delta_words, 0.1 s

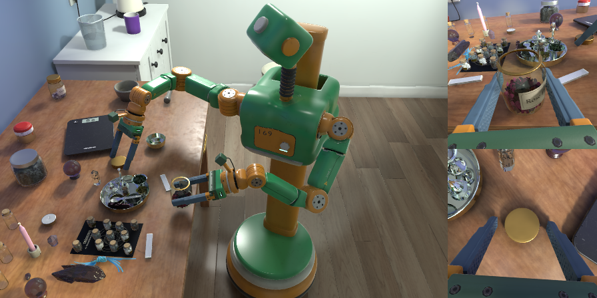R -353 797 932, -37 86 -36, -69 1 73, 76. L -137 754 736, -96 26 -2, -2 1 100, 60. Camera 812, 0 63 78, 100 1 0

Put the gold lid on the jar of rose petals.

R down 1 tipaway 0 close 40 L right 0 close 10
